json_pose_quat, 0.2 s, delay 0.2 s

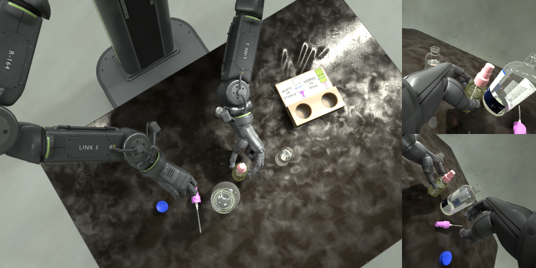R 503 -187 127, 22 -6 -97, 84 53 15, 26, tips 13 21 104, 20 60 105, 5 60 105, -9 34 55, -18 33 50. L 541 -24 55, 50 -72 -49, -82 -58 2, 35, tips 11 -11 105, 19 -59 106, 4 -58 106, -9 -36 47, -18 -35 43. Base. Camera 662 -230 1287, -20 13 -97, 54 84 0
{"right": {"position": [0.503, -0.187, 0.127], "rotation": [0.111, 0.487, 0.866, 0.026], "gripper": 0.026, "thumb": [0.013, 0.021, 0.104], "index": [0.020, 0.060, 0.105], "middle": [0.005, 0.060, 0.105], "ring": [-0.009, 0.034, 0.055], "little": [-0.018, 0.033, 0.050]}, "left": {"position": [0.541, -0.024, 0.055], "rotation": [0.240, 0.768, -0.392, 0.446], "gripper": 0.035, "thumb": [0.011, -0.011, 0.105], "index": [0.019, -0.059, 0.106], "middle": [0.004, -0.058, 0.106], "ring": [-0.009, -0.036, 0.047], "little": [-0.018, -0.035, 0.043]}, "base": [0.000, 0.000, 0.000]}

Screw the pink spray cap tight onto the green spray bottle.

{"right": {"position": [0.511, -0.175, 0.097], "rotation": [0.191, 0.361, 0.913, 0.007], "gripper": 0.031, "thumb": [0.013, 0.017, 0.104], "index": [0.020, 0.061, 0.105], "middle": [0.005, 0.062, 0.105], "little": [-0.018, 0.033, 0.049]}, "left": {"position": [0.526, -0.001, 0.067], "gripper": 0.059, "thumb": [0.012, 0.000, 0.105], "index": [0.019, -0.076, 0.105], "middle": [0.004, -0.076, 0.106], "ring": [-0.009, -0.034, 0.052], "little": [-0.018, -0.033, 0.047]}}
